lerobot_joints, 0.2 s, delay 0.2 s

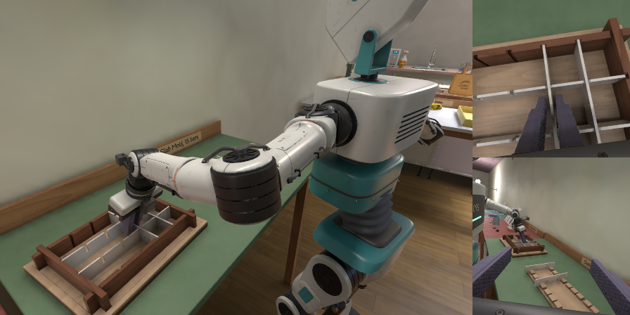R joints -19 55 44 123 -36 75 -55, 325 -237 325, 23 97 -7, 97 -23 3, 128. L joints 82 113 -96 109 -101 52 22, 337 615 48, 39 15 -91, 38 -93 0, 16. Torso joints 380. Base. Camera -266 721 538, 70 -56 -44, -61 -79 2
{"right_j1.pos": -18.6, "right_j2.pos": 55.4, "right_j3.pos": 43.8, "right_j4.pos": 123.0, "right_j5.pos": -35.6, "right_j6.pos": 74.5, "right_j7.pos": -55.3, "right_grip.pos": 100, "left_j1.pos": 81.7, "left_j2.pos": 113.1, "left_j3.pos": -96.4, "left_j4.pos": 108.9, "left_j5.pos": -100.6, "left_j6.pos": 52.1, "left_j7.pos": 22.1, "left_grip.pos": 12, "t1.pos": 379.7, "forward.pos": 0.0, "left.pos": 0.0, "turn_left.pos": 0.0}

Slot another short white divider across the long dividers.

{"right_j1.pos": -18.6, "right_j2.pos": 55.4, "right_j3.pos": 43.9, "right_j4.pos": 123.0, "right_j5.pos": -35.6, "right_j6.pos": 74.5, "right_j7.pos": -55.4, "right_grip.pos": 100, "left_j1.pos": 81.8, "left_j2.pos": 113.1, "left_j3.pos": -95.8, "left_j4.pos": 109.0, "left_j5.pos": -100.5, "left_j6.pos": 52.6, "left_j7.pos": 22.0, "left_grip.pos": 12, "t1.pos": 379.7, "forward.pos": 0.1, "left.pos": 0.0, "turn_left.pos": 0.0}
